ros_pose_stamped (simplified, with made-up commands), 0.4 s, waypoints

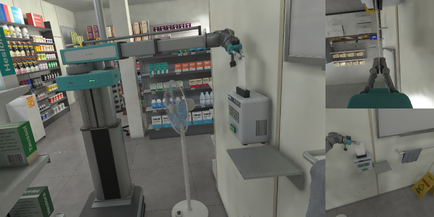R 501 861 1366, 91 2 -42, 0 100 4, 0. Camera 1432 538 1436, -96 -3 -27, 0 99 -11
pose: {position: {x: 0.5007, y: 0.8613, z: 1.3659}, orientation: {x: 0.010, y: 0.841, z: 0.017, w: 0.540}}
gripper: {position: 0.0004}

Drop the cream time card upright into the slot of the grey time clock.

pose: {position: {x: 0.5007, y: 0.8613, z: 1.3399}, orientation: {x: 0.012, y: 0.841, z: 0.020, w: 0.541}}
gripper: {position: 0.0000}
